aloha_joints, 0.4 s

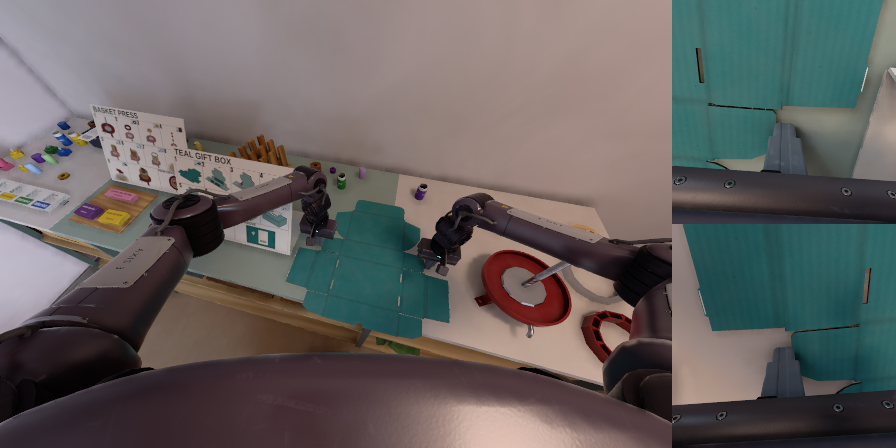R joints 61 56 -88 89 -67 -16 134, 450 -306 13, 0 0 -100, 25 97 0, 0. L joints 68 9 -92 52 -72 -14 117, 540 55 12, 0 1 -100, 25 97 0, 0. Torso joints 799. Base. Head 0 54. Camera 130 -2 700, 58 0 -81, 0 -100 0
[1.181, 0.152, -1.597, 0.910, -1.264, -0.251, 2.039, 0.00, 1.059, 0.971, -1.532, 1.552, -1.168, -0.280, 2.347, 0.00, 0.799, 0.000, 0.000, 0.000, -0.001, 0.947]

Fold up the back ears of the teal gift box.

[1.190, 0.150, -1.586, 0.929, -1.283, -0.254, 2.058, 0.00, 1.069, 0.968, -1.522, 1.569, -1.189, -0.280, 2.368, 0.00, 0.799, 0.000, 0.000, 0.000, -0.003, 0.945]
